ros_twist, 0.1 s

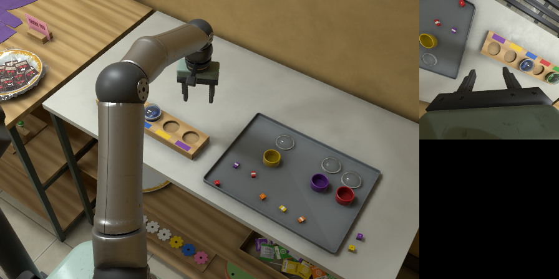R 598 191 179, 0 0 -100, -46 89 0, 61. Base. Camera -213 -367 1181, 54 34 -77, 55 -84 1

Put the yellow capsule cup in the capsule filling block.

twist: {linear: {x: 0.028, y: -0.217, z: -0.075}, angular: {x: 0.00, y: 0.00, z: 0.00}}
gripper: {position: 0.061}
cmd_vel: {linear: {x: 0.000, y: 0.000}, angular: {z: 0.00}}
